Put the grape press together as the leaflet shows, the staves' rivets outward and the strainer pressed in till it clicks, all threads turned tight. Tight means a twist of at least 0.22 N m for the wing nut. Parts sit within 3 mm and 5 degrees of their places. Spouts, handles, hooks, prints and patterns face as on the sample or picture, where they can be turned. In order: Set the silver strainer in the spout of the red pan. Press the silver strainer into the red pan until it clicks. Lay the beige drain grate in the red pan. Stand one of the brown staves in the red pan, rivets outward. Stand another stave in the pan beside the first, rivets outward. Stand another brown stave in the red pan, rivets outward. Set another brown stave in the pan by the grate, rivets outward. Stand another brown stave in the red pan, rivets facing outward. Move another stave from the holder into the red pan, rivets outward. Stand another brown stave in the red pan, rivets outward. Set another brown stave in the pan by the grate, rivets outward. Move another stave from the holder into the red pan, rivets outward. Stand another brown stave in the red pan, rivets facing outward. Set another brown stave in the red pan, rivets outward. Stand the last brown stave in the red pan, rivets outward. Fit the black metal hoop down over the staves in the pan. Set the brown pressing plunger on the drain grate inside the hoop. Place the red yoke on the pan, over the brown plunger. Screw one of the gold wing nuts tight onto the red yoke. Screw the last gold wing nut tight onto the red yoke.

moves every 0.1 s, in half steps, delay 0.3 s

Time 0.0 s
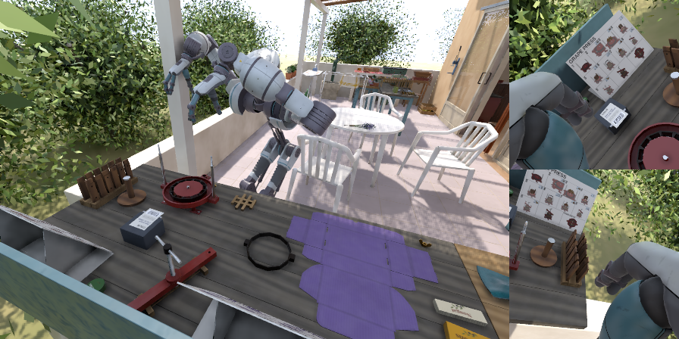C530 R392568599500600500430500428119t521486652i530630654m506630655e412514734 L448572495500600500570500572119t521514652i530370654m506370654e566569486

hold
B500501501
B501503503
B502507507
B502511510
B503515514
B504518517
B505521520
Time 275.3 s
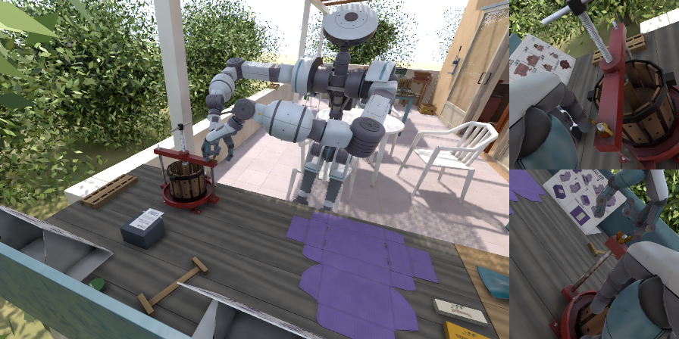C530 R451627530491598485507486401017t522532653i523585655m509554593e467546671 L463614475499600501600501510044t522485649i522397649m509445593e600574448

R514564480507502536500 L521426495499496504500t500502503i499496504e518460481
R514564483505502538500 L544438489498494506500t499506504i499492504
R515568486505502538500 L567464483498494506500t499509504i499490504
R512570489507502536500 L584484480498492506500t502511502i500490501
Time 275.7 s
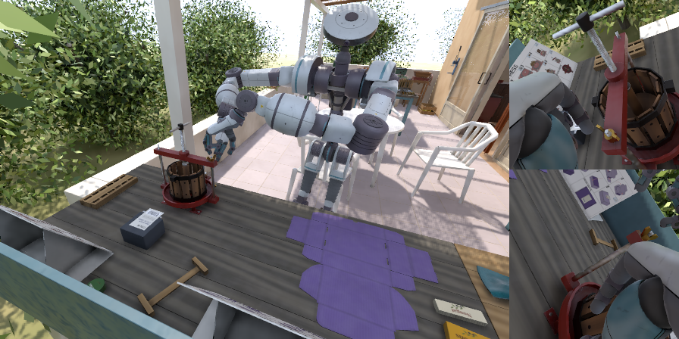C530 R453637525471595488509490401017t522532653i523585655m509554593e467562667 L464606476499600501600501509042t522485649i523400650m509445593e600569446

R508574491507504532500 L584498480498494506500t503512501i500489501
R506582495506502523500 L566506485499496504500t501512500i500489500
R504578498503500514500 L540506491t499512499i500489499e544502486
R502562501501500506500 L517504497t498511499i500491498
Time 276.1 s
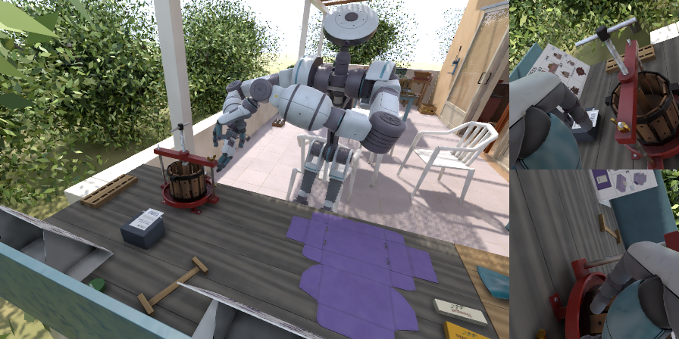C530 R454650522447585492509496400017t522532653i523585655m509554593e469582662 L475595473494600499599506513054t521492653i522390655m509445593e613567440

R502540501 Lt499508498i500493498
R502520501 L499502502t500505499
hold
hold
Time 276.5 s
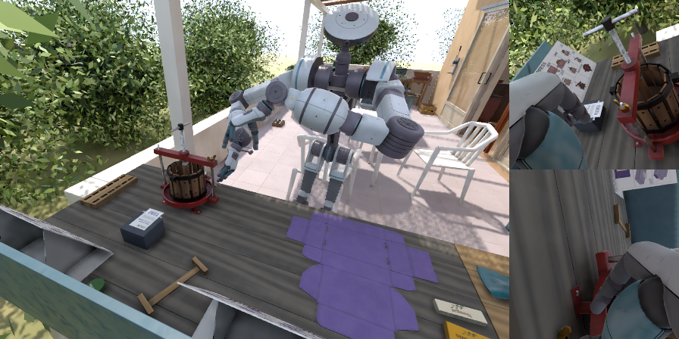C530 R455666521436576495508500400017t522532653i523585655m509554593e474597659 L487596470491600498598509516079t522509653i521375654m509445593e623568436

hold
hold
hold
hold
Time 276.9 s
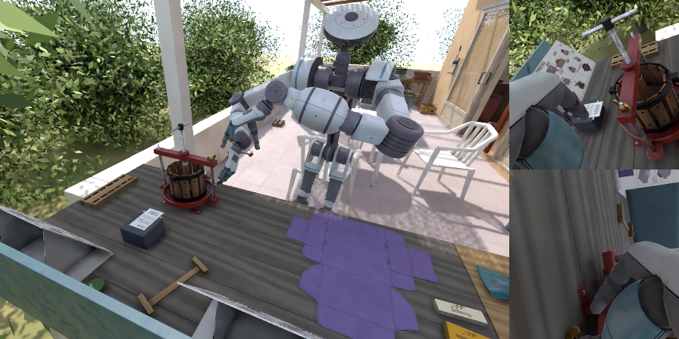C530 R455669521436576495508500400017t522532653i523585655m509554593e475598659 L487596471492600499598509516086t522514652i521371653m509445593e623568437

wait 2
R497500501
R492504502
R484510501
R481518499
R480522498
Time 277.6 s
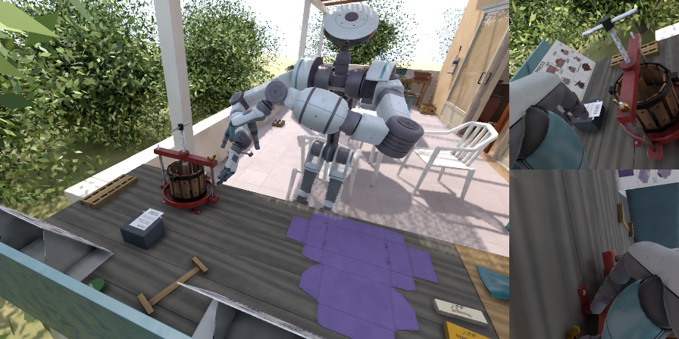C530 R455669521436576495508500400017t522532653i523585655m509554593e475598659 L487596471492600499598509516086t522514652i521371653m509445593e623568437

R480524498
R478524500
R480524498
R481524499
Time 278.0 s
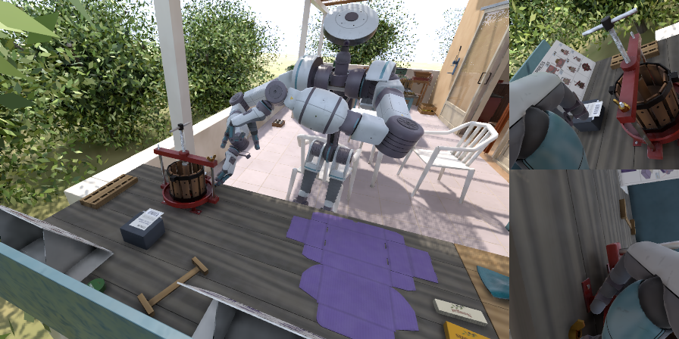C530 R451673521436577495508500400017t522532653i523585655m509554593e475599659 L487596471492600499598508516086t522514652i521371653m509445593e623568437

R484522499
R487516498
R493508500
hold
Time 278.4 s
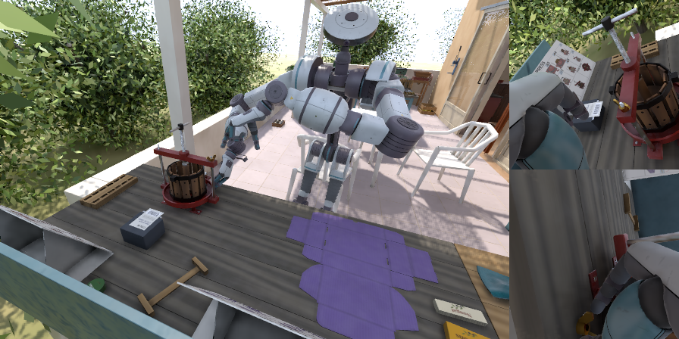C530 R446678520436577495508500400017t522532653i523585655m509554593e476601658 L487596471492600499598509516086t522514652i521371653m509445593e623568437

hold
R500500500t500501500i500499500
Rt499505500i500496500
hold
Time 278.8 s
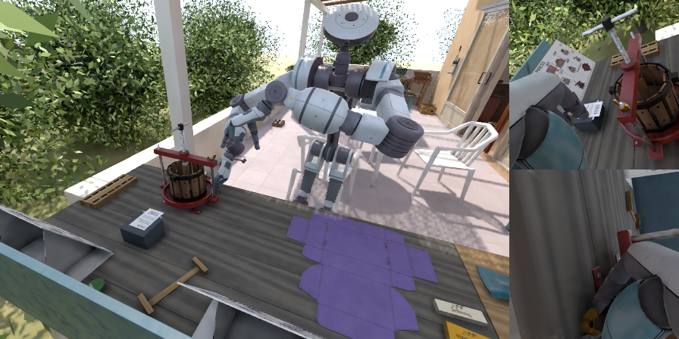C530 R445679520436577495508500400017t522532653i523585655m509554593e476602657 L487596471492600499598508516086t522514652i521371653m509445593e623568437

Ri500496500
Rt500504500i500496500
Ri500496500
Rt500503500i500496500
Rt500504500i501495500
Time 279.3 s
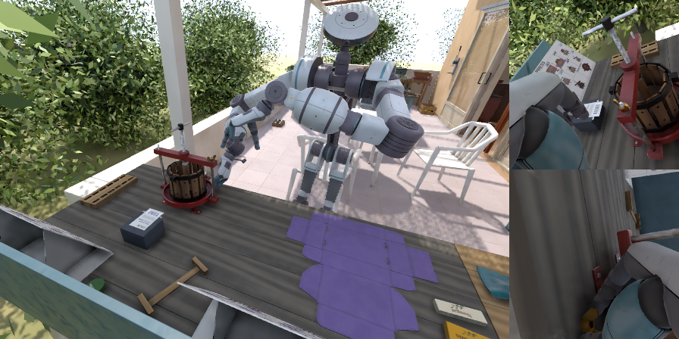C530 R445679520436576495508500400011t521536653i523581655m509554593e476602657 L487596471492600499598508516086t522514652i521371653m509445593e623568437

Ri501495500
Rt500504500i501495500
Rt500499500i500497500
Rt500503499i500495499m500500499
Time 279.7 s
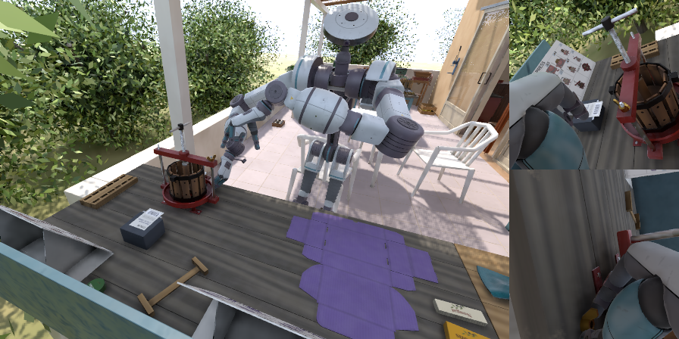C530 R445679520436576495508500400006t521539653i523578655m509554593e476602657 L487596471492600499598509516086t522514652i521371653m509445593e623568437

Rt501508498i502491497m500500496
Rt501512497i502488496
Rm500500496
Rt501512497i502488497m500500496
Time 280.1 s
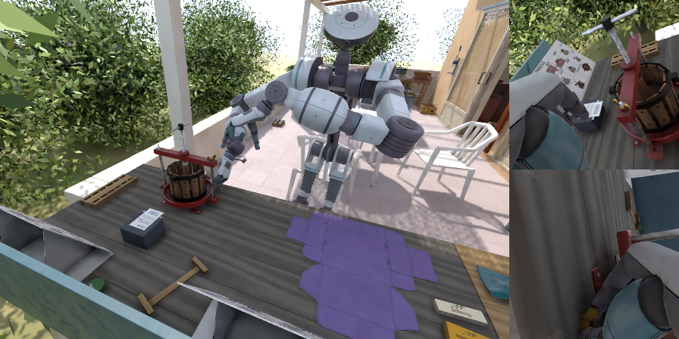C530 R445679520436576495508500400004t521540653i524575656m509554593e476602657 L487596471492600499598509516086t522514652i521371653m509445593e623568437

Rm500500496
Rm500500496
Rm500500496
hold
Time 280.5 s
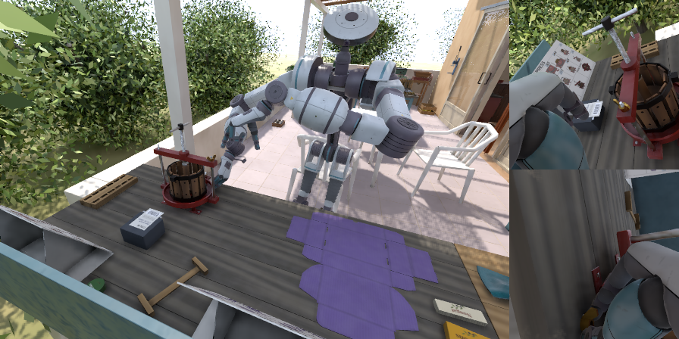C530 R445679520436576495508500400001t521542653i524574655m509554588e476602657 L487596471492600499598508516086t522514652i521371653m509445593e623568437

Rm500500496
hold
hold
Rm500501498
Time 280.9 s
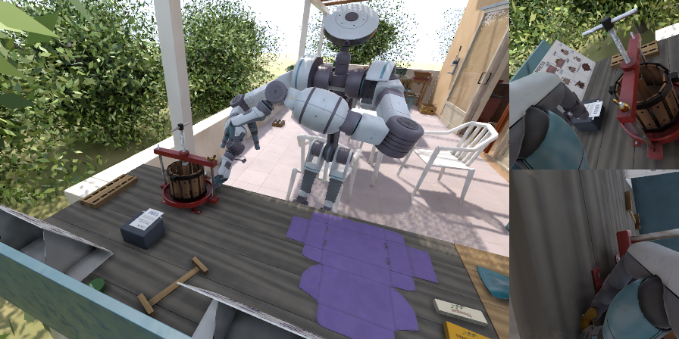C530 R445679520436576495508500400001t521542653i524574655m509555583e476602658 L487596471492600499598509516086t522514652i521371653m509445593e623568437

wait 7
R500500500
R504496501
R509488501t503511497
R513482499t503508498i501492497
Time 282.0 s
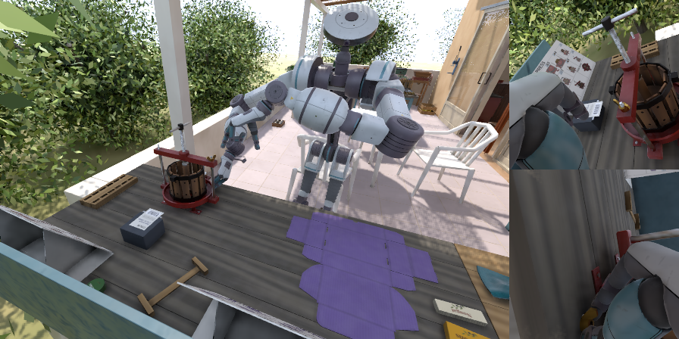C530 R445679520436576495508500400002t521542653i524574655m509556579e476602657 L487596471492600499598509516086t522514652i521371653m509445593e623568437

R517476500t502505498i500495498
R520474502m500500501
R514482500m500500502
R504494501t500506499i501495499
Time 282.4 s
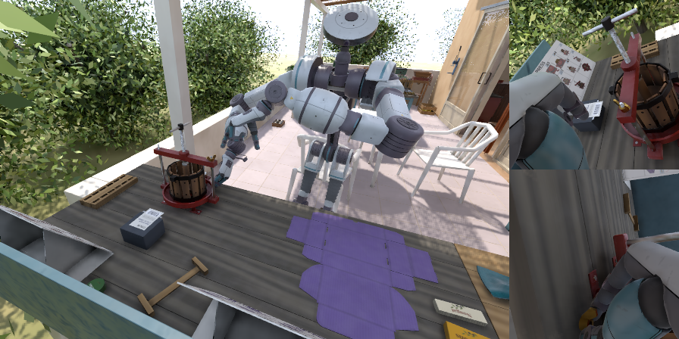C530 R447676520436576495508500400002t523542653i524574655m509556579e476601658 L487596471492600499598509516086t522514652i521371653m509445593e623568437

R500500500
hold
hold
hold
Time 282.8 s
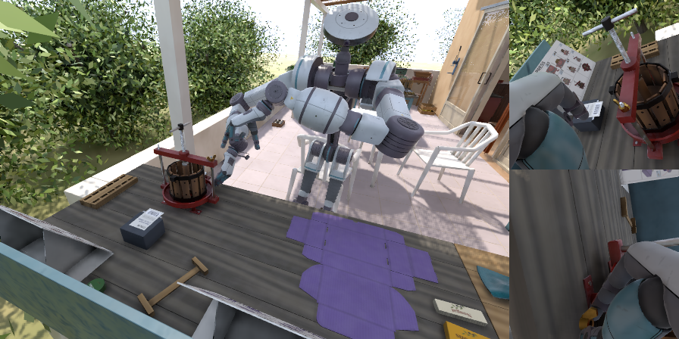C530 R450673521436576495508500400003t523542653i524574655m509556581e475600659 L487596471492600499598509516086t522514652i521371653m509445593e623568437

hold
R501500498
hold
hold
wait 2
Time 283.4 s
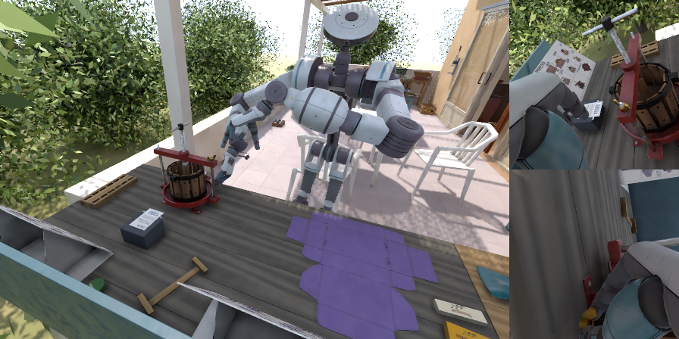C530 R450673521436576495508500400002t523542653i524575655m509556581e475600659 L487596471492600499598509516086t522514652i521371653m509445593e623568437

hold
hold
hold
hold
Rt499505498m500499501
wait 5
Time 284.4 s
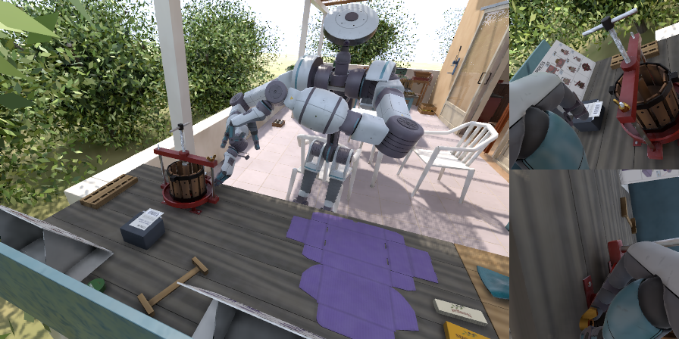C530 R450673520436576495508500400002t522542653i524575655m509555581e475600659 L487596471492600499598508516086t522514652i521371653m509445593e623568437

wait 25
R500480500t501505499
R499458502
R493432503i500493498
R487416508i500494498
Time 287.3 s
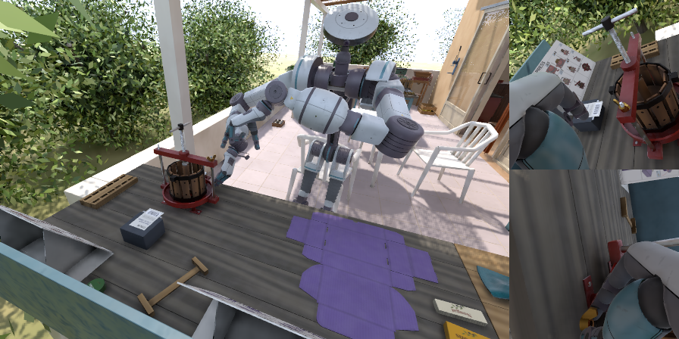C530 R450673521436577495508500400002t521542653i524574655m509555582e475600659 L487596471492600499598508516086t522514652i521371653m509445593e623568437

R476404513500502500500i501494498
R465400519t501506499
R451408529501502498500
R439414536501504498500
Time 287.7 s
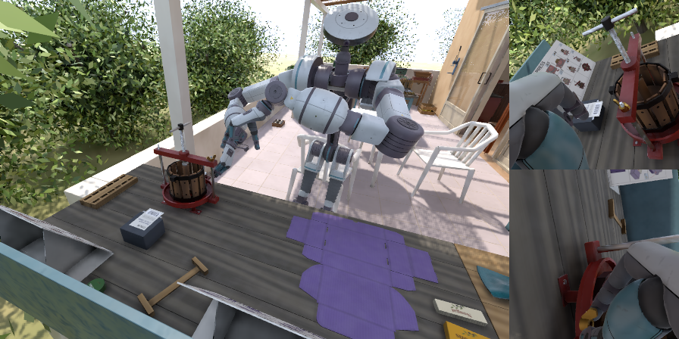C530 R448658522436576495508500400002t522541653i524574655m509555582e472591660 L487596471492600499598508516086t522514652i521371653m509445593e623568437

R428424540t501508498i501494498m500501499
R422432543500502500500t500506499i500495499
R416436537500502500500
R415436529500504500500
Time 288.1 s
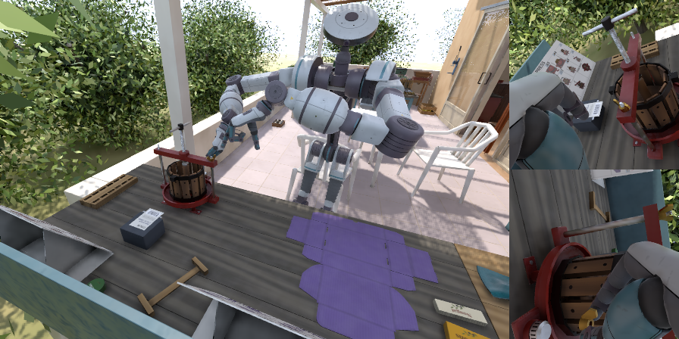C530 R437639528436577497506500400002t522541654i524574655m509555582e468571665 L487596471492600499598508516086t522514652i521371653m509445593e623568437

R413432513m500499501
R416430495502504501500
R419430473t501506498i501493498
R426432456t500508497i501492497m500501499
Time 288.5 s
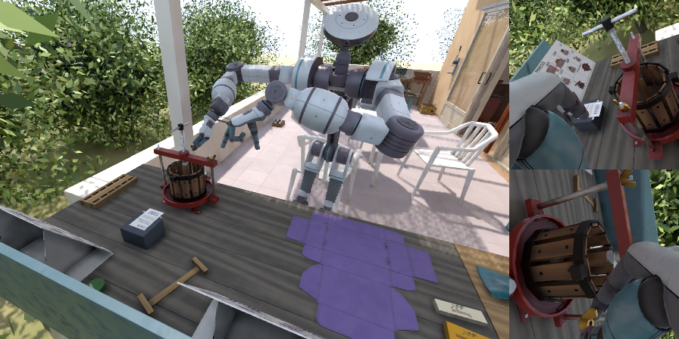C530 R420625535436577498504500400003t522542654i524574655m509556581e467551670 L487596471492600499598509516086t522514652i521371653m509445593e623568437

R433434439499504502500t501509497i502491497m500501498e479600435
R440436429t501510497i502490497
R445438421501504503500t501511497i502490497m500500498
R451442420t501512497i501489497
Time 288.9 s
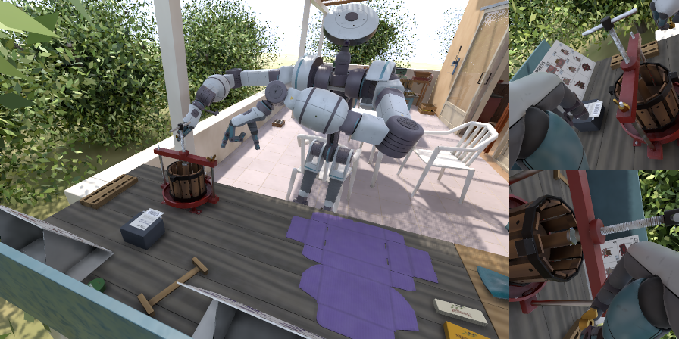C530 R405612530436577499503501400002t522542654i524574655m509555581e466559666 L487596471492600499598509516086t522514652i521371653m509445593e623568437

R458452430
R465468444501502503500
R476496461i502489496
R485522475
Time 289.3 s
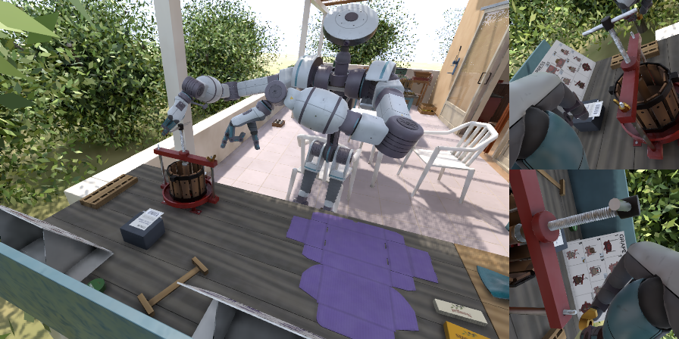C530 R392598513436577500500501400002t522542653i524573655m509556579e461577646 L487596471492600499598508516086t522514652i521371653m509445593e623568436

R492538490
R497538498t500506498i501495499
R499526502t499503499i500498500
R500512500500500500500t499495502i499507503m500499514 L500500500
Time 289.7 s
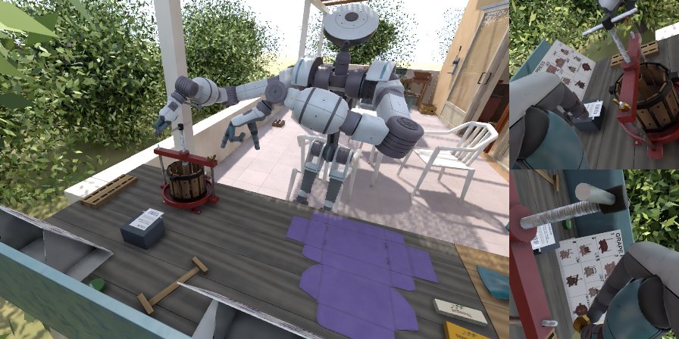C530 R388598506436577501500501400000t522545653i525570654m509556579e459583633 L487596471492600499598508516086t522514652i521371653m509445593e623568436

Rt499499502i499503502
Rt500501501i500500501
Rt500504500i500495500 L500500500
Rt500504500i501495500
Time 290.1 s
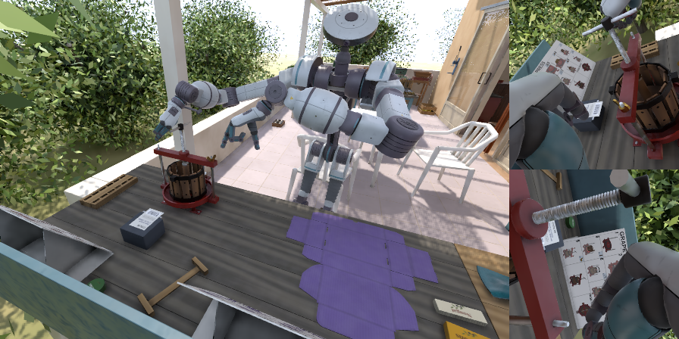C530 R387603506435576501499501400000t522548652i525569654m509554585e459584633 L487596471492600499598509516086t522514652i521371653m509445593e623568436

Rt500502499i500499499
Rt500507498i501493498m500500498
Ri501495498m500499496
Rt500504499i500496499
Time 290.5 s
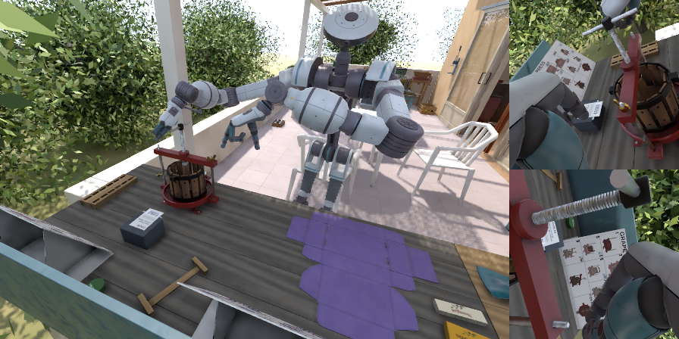C530 R387603506435576501499501400000t522549653i525568655m509554592e459584633 L487596471492600499598508516086t522514652i521371653m509445593e623568436

Rm500500496
Rm500500497
Ri501497499m500501497
hold
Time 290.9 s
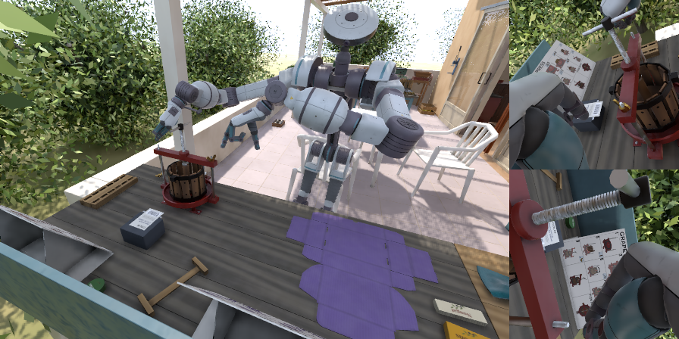C530 R387603506435576501499501400000t521551653i525567655m509554588e459584633 L487596471492600499598508516086t522514652i521371653m509445593e623568436

hold
hold
Rt500503499
hold
hold
hold
hold
Ri500497499
hold
hold
hold
hold
Rt500502499
hold
hold
Ri501498499
hold
hold
hold
hold
hold
hold
hold
hold
hold
Rt500503499
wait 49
Rt500499500i499503501
Rt500485503i498519504m500500501
Rt498462504i496542503m500499504
Rt500447501i497555497m500500506
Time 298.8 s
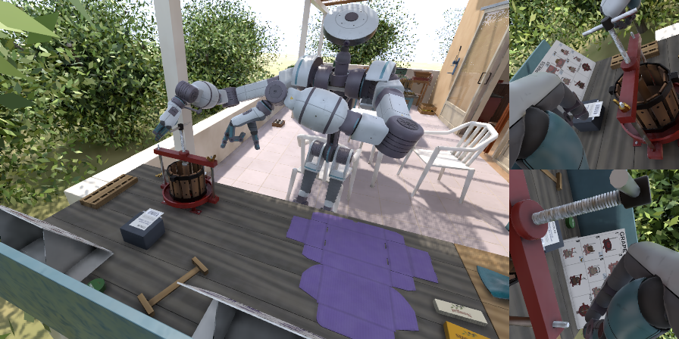C530 R387603506435576501499501400000t521551653i525568655m509555585e459584633 L487596471492600499598508516086t522514652i521371653m509445593e623568436

Rt501449497m500500506
Ri500524494
hold
hold
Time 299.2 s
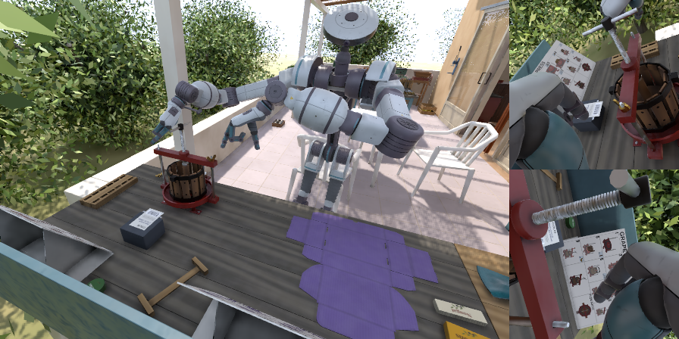C530 R387603506435576501499501400055t520509656i521615657m509554590e459584633 L487596471492600499598508516086t522514652i521371653m509445593e623568436

Ri500501500
hold
R497502505t500502501i500489503
R489510516501502498500t500505501i500486502
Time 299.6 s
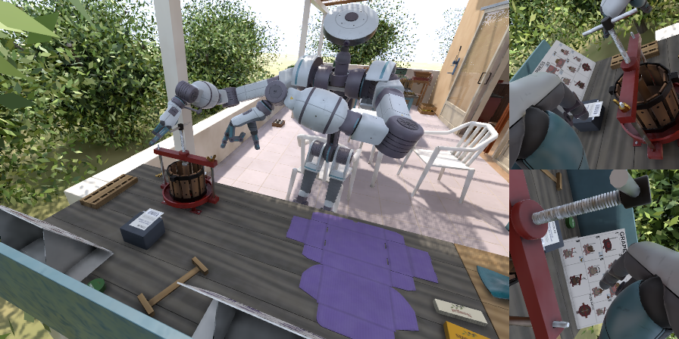C530 R387603506435576501499501400085t522486652i522630652m509554593e459584633 L487596471492600499598508516086t522514652i521371653m509445593e623568436

R477518530501506496500t500509501i500484501
R468526543501516491500t500511501i500488500
R460530550502524487500t500512501i500490500
R460530550504528483500i500490497
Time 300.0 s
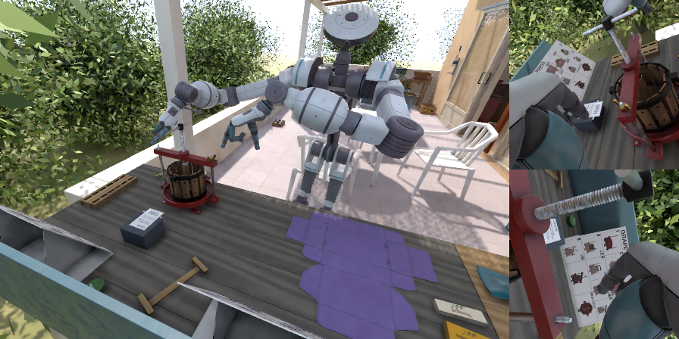C530 R386604508436577502498501400077t522489652i522618655m509554593e460584634 L487596471492600499598509516086t522514652i521371653m509445593e623568436

R461528546503530482500t499504498i500489491
R462530544501532481500t499506499i501490486
R462534544501532481500t500508500i503491484
R465536544500532483500t500509499i501497492
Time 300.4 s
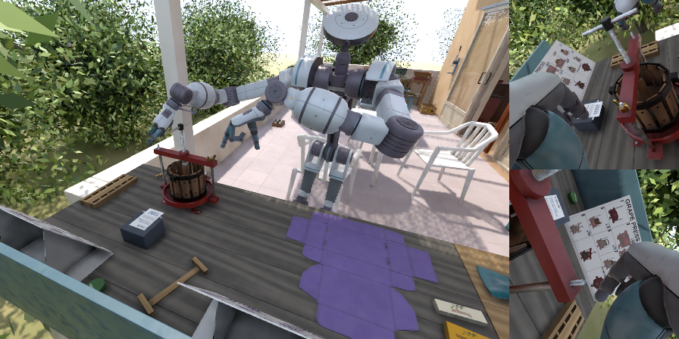C530 R379610517444582512484503401058t522502654i522606654m509554593e460584636 L487596471492600499598509516086t522514652i521371653m509445593e623568436

R466538542498532482500t501510493i501497495
R467542541498530482500t502512485
R468544539497530483500t502511481
R469548537495532482500t500507495i500498498
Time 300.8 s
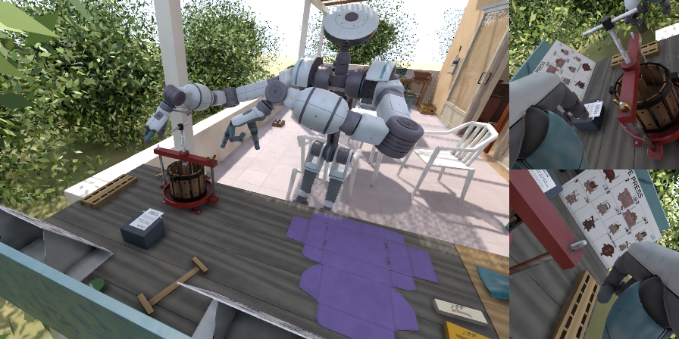C530 R371618528462589524460507409042t522511653i524593637m509554593e460585634 L487596471492600499598509516086t522514652i521371653m509445593e623568436

R471550536494532484500t498495505i500501499
R474552531494532484500t500499500i500501500
R477556530491532484500t500501497i500499500
R476558527491530484500t501501496i500500501
